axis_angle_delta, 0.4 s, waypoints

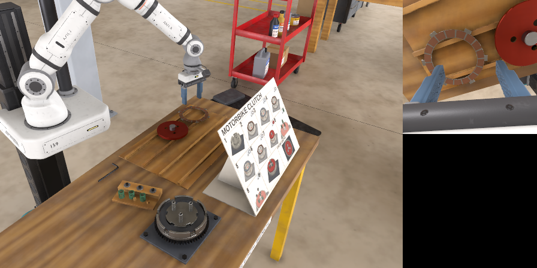R 344 481 119, 0 -1 -100, -6 -100 1, 70. Base. Camera 1215 -395 803, -56 60 -57, 72 69 3

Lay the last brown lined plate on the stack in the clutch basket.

position: -2.4 3.1 -5.0; rotation: 0.23 -0.02 -0.97 1.1
base: 0.0 0.0 0.0
